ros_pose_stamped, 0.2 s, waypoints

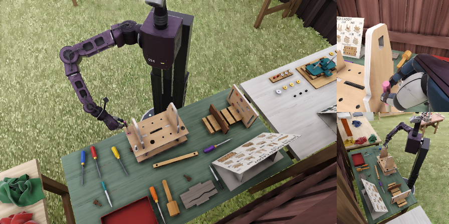R 428 -90 252, -44 49 -75, 70 72 6, 2, tips 15 28 105, 16 48 105, 5 38 53, -9 36 47, -18 35 43. Base. Camera 852 292 1300, -47 -15 -87, -31 95 1
pose: {position: {x: 0.4275, y: -0.0903, z: 0.2516}, orientation: {x: -0.343, y: -0.870, z: -0.158, w: 0.317}}
gripper: {position: 0.0017}
thumb: {thumb_x: 0.0146, thumb_y: 0.0284, thumb_z: 0.1047}
index: {index_x: 0.0163, index_y: 0.0480, index_z: 0.1054}
middle: {middle_x: 0.0053, middle_y: 0.0376, middle_z: 0.0529}
ring: {ring_x: -0.0086, ring_y: 0.0363, ring_z: 0.0473}
little: {little_x: -0.0183, little_y: 0.0353, little_z: 0.0431}
base: {forward: 0.0000, left: 0.0000, turn_left: 0.000}

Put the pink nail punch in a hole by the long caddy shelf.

pose: {position: {x: 0.4303, y: -0.0867, z: 0.2381}, orientation: {x: -0.345, y: -0.869, z: -0.159, w: 0.316}}
gripper: {position: 0.0000}
thumb: {thumb_x: 0.0167, thumb_y: 0.0454, thumb_z: 0.0987}
index: {index_x: 0.0165, index_y: 0.0321, index_z: 0.0983}
middle: {middle_x: 0.0052, middle_y: 0.0376, middle_z: 0.0537}
ring: {ring_x: -0.0086, ring_y: 0.0365, ring_z: 0.0471}
little: {little_x: -0.0180, little_y: 0.0353, little_z: 0.0431}
base: {forward: 0.0000, left: 0.0001, turn_left: 0.000}
